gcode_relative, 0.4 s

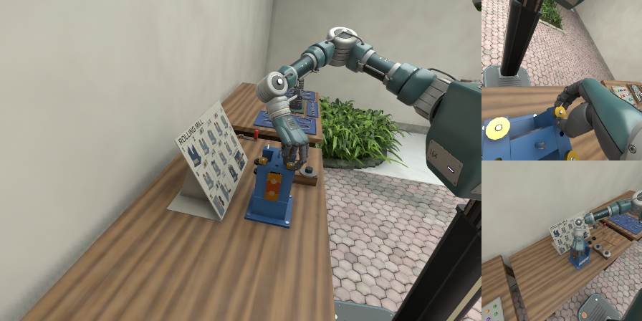R 440 -79 981, -1 0 -100, -70 71 1, 16, tips 10 32 123, 25 60 124, 6 65 125, -10 43 56, -22 42 51. Base. Camera 533 618 1362, 7 -87 -49, -99 -12 8

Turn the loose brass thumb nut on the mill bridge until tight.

G91 G1 X0.1 Y0.7 Z-0.8 A0.1 B-0.1 C-6.5 S1.5
M100 (thumb) 1.7 -1.4 1.1
M100 (middle) 0.2 3.1 2.1
M100 (base) 0.1 0.2 0.1
